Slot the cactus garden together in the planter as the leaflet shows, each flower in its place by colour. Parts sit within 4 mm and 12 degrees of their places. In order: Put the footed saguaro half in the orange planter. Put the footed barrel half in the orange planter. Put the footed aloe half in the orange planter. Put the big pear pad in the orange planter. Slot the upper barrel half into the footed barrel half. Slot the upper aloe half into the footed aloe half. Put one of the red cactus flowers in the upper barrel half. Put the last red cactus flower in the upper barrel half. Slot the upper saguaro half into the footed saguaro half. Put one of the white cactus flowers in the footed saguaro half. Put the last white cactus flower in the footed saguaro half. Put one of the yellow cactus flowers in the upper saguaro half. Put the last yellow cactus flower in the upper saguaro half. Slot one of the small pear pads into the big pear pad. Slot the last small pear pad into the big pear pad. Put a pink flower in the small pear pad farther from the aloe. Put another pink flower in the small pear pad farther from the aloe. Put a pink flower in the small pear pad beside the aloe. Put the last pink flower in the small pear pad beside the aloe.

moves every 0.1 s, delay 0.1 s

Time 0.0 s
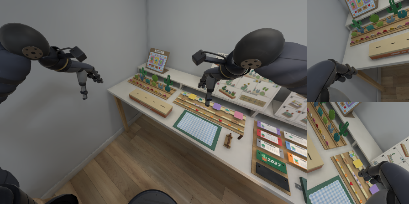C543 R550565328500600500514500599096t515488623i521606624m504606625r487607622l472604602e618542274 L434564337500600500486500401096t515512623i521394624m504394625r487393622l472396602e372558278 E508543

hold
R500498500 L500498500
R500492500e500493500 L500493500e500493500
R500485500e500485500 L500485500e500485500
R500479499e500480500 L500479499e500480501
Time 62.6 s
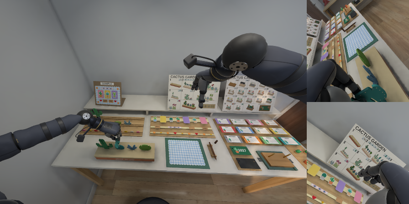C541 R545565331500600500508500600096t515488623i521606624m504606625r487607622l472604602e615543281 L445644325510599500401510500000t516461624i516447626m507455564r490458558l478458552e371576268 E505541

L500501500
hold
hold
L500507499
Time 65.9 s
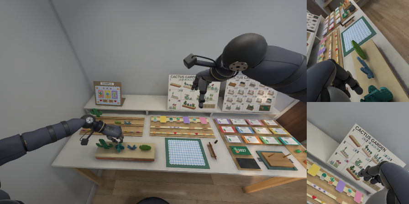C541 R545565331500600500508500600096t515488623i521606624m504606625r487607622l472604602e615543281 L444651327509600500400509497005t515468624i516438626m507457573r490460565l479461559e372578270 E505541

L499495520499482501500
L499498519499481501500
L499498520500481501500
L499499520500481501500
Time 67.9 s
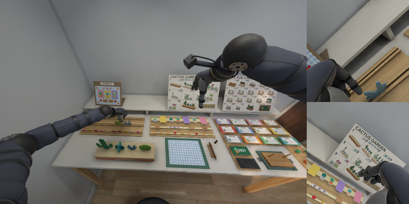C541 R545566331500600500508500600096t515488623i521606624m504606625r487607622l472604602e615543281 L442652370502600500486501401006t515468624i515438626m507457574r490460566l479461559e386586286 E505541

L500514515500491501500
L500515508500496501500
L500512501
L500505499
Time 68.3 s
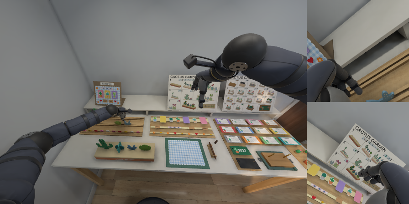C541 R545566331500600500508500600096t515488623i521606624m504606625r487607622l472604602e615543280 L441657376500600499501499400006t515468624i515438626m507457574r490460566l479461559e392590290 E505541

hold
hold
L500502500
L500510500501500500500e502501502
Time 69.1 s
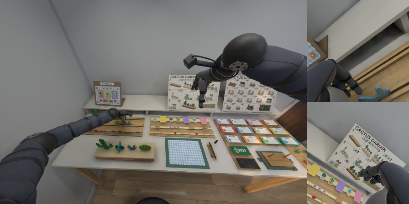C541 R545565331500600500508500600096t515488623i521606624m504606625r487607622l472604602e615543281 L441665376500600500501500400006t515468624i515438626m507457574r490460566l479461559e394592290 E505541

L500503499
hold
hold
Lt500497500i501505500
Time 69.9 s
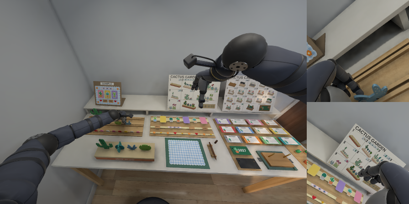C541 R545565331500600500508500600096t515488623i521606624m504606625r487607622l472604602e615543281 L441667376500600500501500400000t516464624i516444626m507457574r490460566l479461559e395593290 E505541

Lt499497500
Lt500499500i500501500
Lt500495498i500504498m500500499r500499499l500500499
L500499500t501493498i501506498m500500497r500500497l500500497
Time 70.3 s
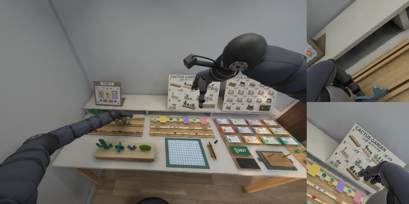C541 R545565331500600500508500600096t515488623i521606624m504606625r487607622l472604602e615543281 L441667376500600500501500400000t515463625i517446626m507457574r490460566l479461559e395593290 E505541

L500493500t501492498i501507498
L501486500m500500497r500500497
L507481496500503500500t500494498m500500497r500500497l501499498
L513479491500508500500i501507497m500500497l501499498
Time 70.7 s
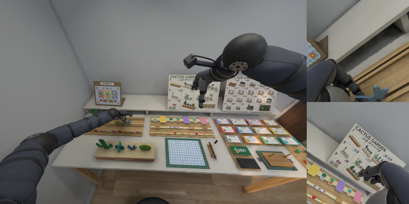C541 R545565331500600500508500600096t515488623i521606624m504606625r487607622l472604602e615543280 L442663376500600501500501400000t515462624i516447626m507456570r490460562l479461556e394592290 E505541

L516481488500513500500m500500497r500500497l501499498
L517485487500517500500t501494498m500500497l500500498
L517489486500518499500
L516490486500518499500m500499498r499499499l500499498
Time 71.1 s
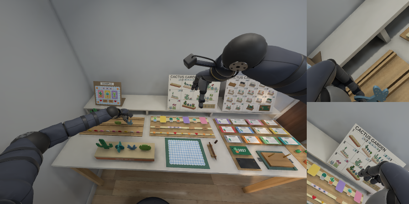C541 R545565331500600500508500600096t515488623i521606624m504606625r487607622l472604602e615543281 L449655371500600501480501402000t515462624i516447625m507456567r491460559l479460554e391589289 E505541

L516490486500518499500
L516490485500518499500
L516490483500519499500m500500499r500499499e494489500
L514491483500518499500e494488500
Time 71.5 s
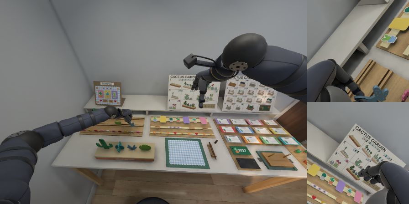C541 R545565331500600500508500600096t515488623i521606624m504606625r487607622l472604602e615543281 L456651364501600501454502411000t515462624i516447625m507455565r490459558l479459552e388586288 E505541

L512491482500518499500
L512491481500518499500
L511492480500518499500
L510492480500519499500
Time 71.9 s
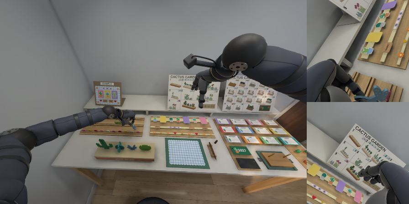C541 R545566331500600500508500600096t515488623i521606624m504606625r487607622l472604602e615543281 L461647356503600501432503427000t515462624i516447625m507455565r490459558l479459552e385581287 E505541

L508492479500519499500
L507492478500518499500
L505493477500518500500
L504494477500518500500
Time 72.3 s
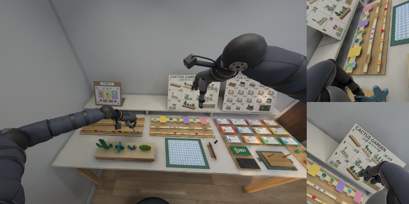C541 R545566331500600500508500600096t515488623i521606624m504606625r487607622l472604602e615543281 L465644347504600501414504449000t515462624i516447625m507455565r490459558l479459552e383579286 E505541

L503494477500518499500
L502495477500519499500
L501495477500519499500
L499497475500518499500
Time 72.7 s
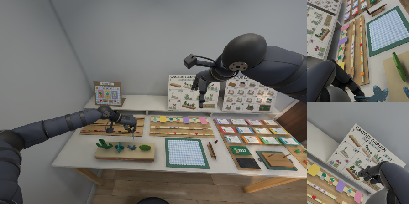C541 R545566331500600500508500600096t515488623i521606624m504606625r487607622l472604602e615543281 L466642337505600500403505474000t515462624i516447625m507455565r490459558l479459552e381578284 E505541

L498499474500515500500
L498502474500512500500e494496494
L498507482
L499511492499502500500
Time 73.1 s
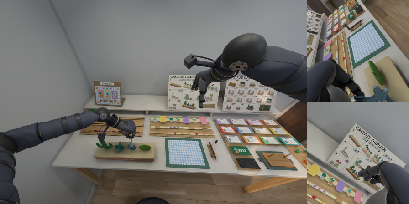C541 R545565331500600500508500600096t515488623i521606624m504606625r487607622l472604602e615543281 L465642326505600500400505495000t515462624i516447625m507455565r490459558l479459552e378577281 E505541

L500508498
L500503500
hold
hold
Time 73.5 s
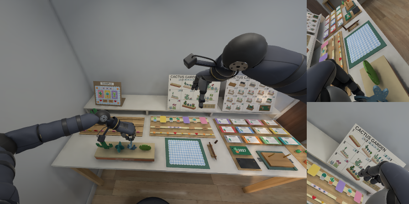C541 R545565331500600500508500600096t515488623i521606624m504606625r487607622l472604602e615543280 L465644325505600499400505495000t515462624i516447625m507455565r490459558l479459552e378578280 E505541

L500503499
L500506499
L501507499
L501505500
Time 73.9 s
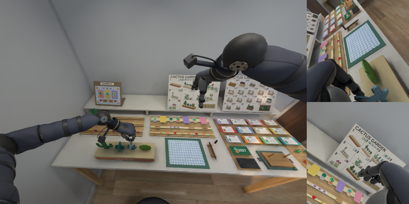C541 R545565331500600500508500600096t515488623i521606624m504606625r487607622l472604602e615543281 L465646325505600499400505495000t515462624i516447625m507455565r490459558l479459552e378578280 E505541

L500505500
L500506500
hold
hold
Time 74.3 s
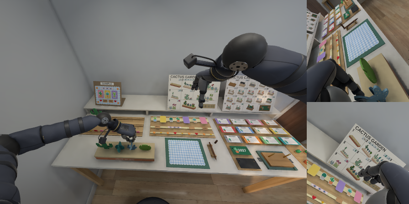C541 R545565331500600500508500600096t515488623i521606624m504606625r487607622l472604602e615543281 L465648325505600499400505495000t515462624i516447625m507455565r490459558l479459552e379580281 E505541

hold
L499507500
L499513500
L500515500
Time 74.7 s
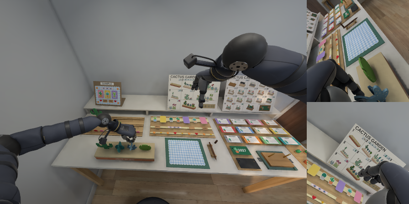C541 R545565331500600500508500600096t515488623i521606624m504606625r487607622l472604602e615543281 L465650325505600499400505495000t515462624i516447625m507455565r490459558l479459552e379580280 E505541

L501513500
L500510500
L500507500
hold
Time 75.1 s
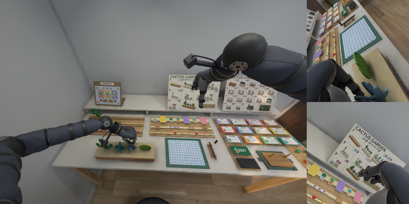C541 R545565331500600500508500600096t515488623i521606624m504606625r487607622l472604602e615543280 L465656325505600499400505495000t515462624i516447625m507455565r490459558l479459552e380583281 E505541

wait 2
Lt501497499i501503499
Lt499500500i500501500
Lt500502500i500499500
Lt500503500i499497500
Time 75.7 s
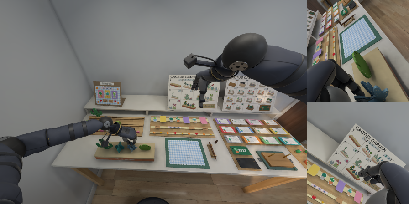C541 R545565331500600500508500600096t515488623i521606624m504606625r487607622l472604602e615543281 L465656325505600499400505495000t515463624i517446626m507456565r490459558l479459552e380583281 E505541

Lt500504500i499496500
Lt500504500i499494500m500500502r500500502l500501502
Li499494500m500499504r500502503
Lm500499504r500501506l500502505
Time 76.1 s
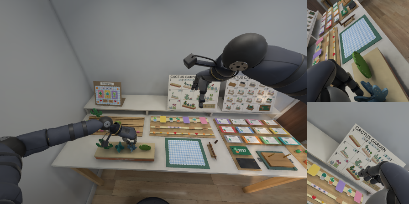C541 R545565331500600500508500600096t515488623i521606624m504606625r487607622l472604602e615543281 L465656325505600499400505495003t515467624i516442625m507456566r490459559l479459553e380583281 E505541

Lm499499504
Lm499502505r500500504l500501504
L499496499
L498490499m500501504r500500502l500500502
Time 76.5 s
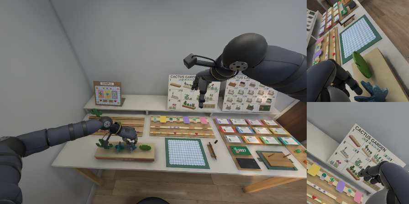C541 R545565331500600500508500600096t515488623i521606624m504606625r487607622l472604602e615543281 L465656325505600499400505495006t515468624i515439625m506456571r490460564l478461558e380583281 E505541

L496484503500498500500m500500502
L493481507500496500500
L489484511500491500500
L487492513499486500500
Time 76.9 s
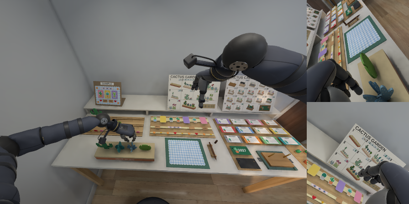C541 R545565331500600500508500600096t515488623i521606624m504606625r487607622l472604602e615543281 L463649327505600499401505491006t515468624i515438625m506456574r490460566l478461559e378580280 E505541

L486499514499483500500l501500500
L486503514499481500500
L486504514500481500500
L487504513500482501500e496495496
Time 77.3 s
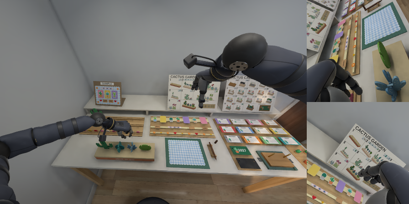C541 R545565331500600500508500600096t515488623i521606624m504606625r487607622l472604602e615543281 L457649333506600499406505465006t515468624i515438625m506456574r490460566l479461559e376578276 E505541

L487504513500482501500e497494498
L487504514500482500500
L487505513499481500500
L486506513499481500500
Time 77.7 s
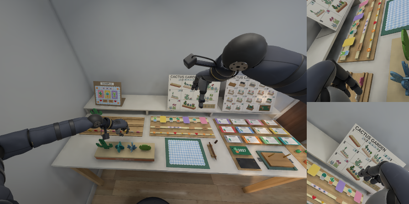C541 R545565331500600500508500600096t515488623i521606624m504606625r487607622l472604602e615543281 L451651339505600500419504441006t515468624i515438625m506456574r490460566l479461559e374576275 E505541

L486506513500482500500
L487506513500482501500
L487506513499481501500
L487507513499481501500
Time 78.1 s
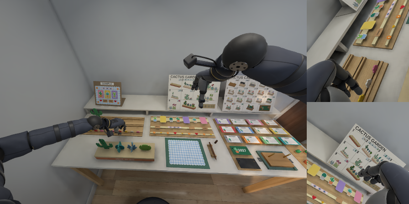C541 R545565331500600500508500600096t515488623i521606624m504606625r487607622l472604602e615543281 L445653345505600500439503421006t515468624i515438625m506456574r490460566l479461559e374578274 E505541

L487507513499481500500
L488507513500482500500
L488508512500482501500
L488508512499481501500
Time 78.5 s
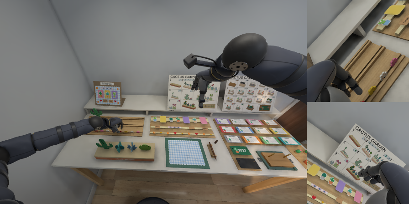C541 R545565331500600500508500600096t515488623i521606624m504606625r487607622l472604602e615543281 L440657350504600500463502407006t515468624i515438625m506456574r490460566l479461559e375581273 E505541

L488508512499481500500
L488510512500482500500
L488512512500484501500
L488515513500486501500
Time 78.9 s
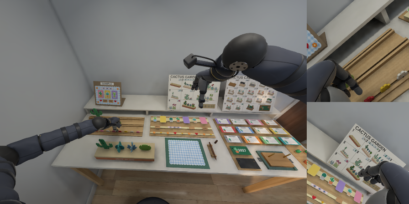C541 R545565331500600500508500600096t515488623i521606624m504606625r487607622l472604602e615543281 L434661356504600500489500401006t515468624i515439625m506456574r490460566l479461559e377586274 E505541

L491518510499490500500e508508506
L496517504
L499511501
L500506499
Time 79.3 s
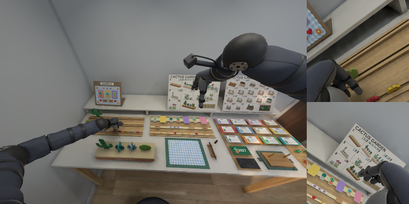C541 R545565331500600500508500600096t515488623i521606624m504606625r487607622l472604602e615543280 L431668359504600499501499400006t515468624i515439625m506456574r490460566l479461559e381590276 E505541

L500501500501500501500
hold
hold
hold
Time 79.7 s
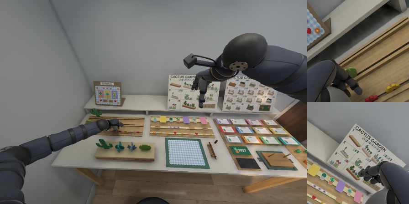C541 R545565331500600500508500600096t515488623i521606624m504606625r487607622l472604602e615543281 L431668359503600500501500400006t515468624i515439625m506456574r490460566l479461559e381591276 E505541

L500506500
L499512500499500499500
L500513499
L500510499
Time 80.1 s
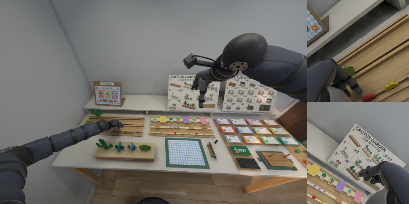C541 R545565331500600500508500600096t515488623i521606624m504606625r487607622l472604602e615543281 L431672359504600499501499400006t515468624i515438625m506456574r490460566l479461559e382592277 E505541

L501506500
hold
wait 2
Lt500496500i501505500
hold
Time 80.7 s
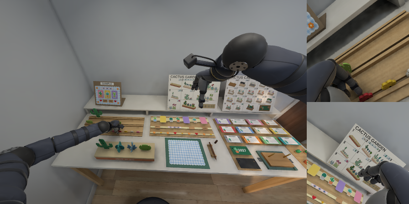C541 R545565331500600500508500600096t515488623i521606624m504606625r487607622l472604602e615543281 L431674359504600499501499400006t515468624i515439625m506456574r490460566l479461559e383593277 E505541

Lt500496500
Lt500496500i500505500
Lt500496500i500504500
Lt500496500i500505500
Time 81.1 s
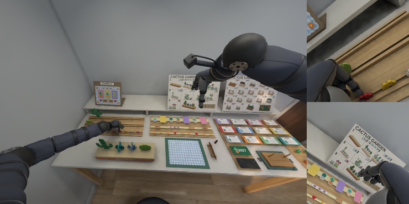C541 R545565331500600500508500600096t515488623i521606624m504606625r487607622l472604602e615543281 L431674359504600499501499400000t515464624i516444626m506456574r490460566l479461559e383593277 E505541

Lt500498500i500502500
Lt500497499i501505498m500500499
Lt501494498i502508497m500500497r500500497l500500498
hold
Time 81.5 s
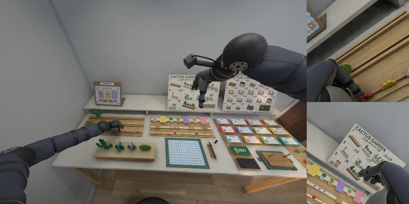C541 R545565331500600500508500600096t515488623i521606624m504606625r487607622l472604602e615543281 L431674359504600499501499400000t515462625i516446626m506456574r490460566l479461559e383593277 E505541

L500497499t501492498i501508498m500500497r500500497l501500497
L500491499m500500497r500500497
L501483497501500500500m500500497r500500497l501500498
L504475490m500500497l500500498
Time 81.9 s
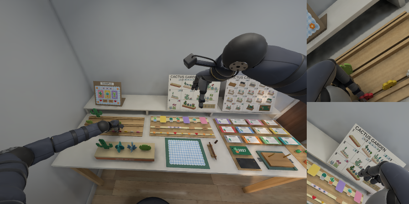C541 R545565331500600500508500600096t515488623i521606624m504606625r487607622l472604602e615543280 L431672359504600499501499400000t515461624i516446626m506456570r490460562l479461556e382592276 E505541

L507470481501500501500m500500497r500500497l500500498
L510468474501499501500
L512468469502499501500m500500497r500499498l500499498
L513468466502499501500e487485488
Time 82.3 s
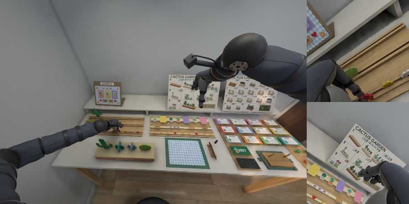C541 R545565331500600500508500600096t515488623i521606624m504606625r487607622l472604602e615543281 L434660352503600501502501400000t515461625i516447626m506456567r490460559l479461554e377588272 E505541

L513471464501498501500e489486490
L514473463501498501500m500499499r499499499l500499499
L514478464501499500500
L512485467501500500500
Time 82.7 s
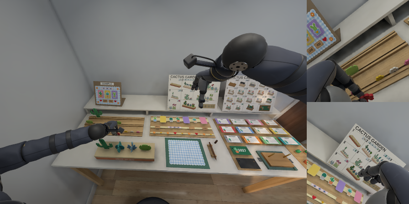C541 R545565331500600500508500600096t515488623i521606624m504606625r487607622l472604602e615543281 L439647337502600505504504400000t515461625i516447626m506456564r490459558l479460553e372582267 E505541

L508496476
L505506488
L502510496
hold
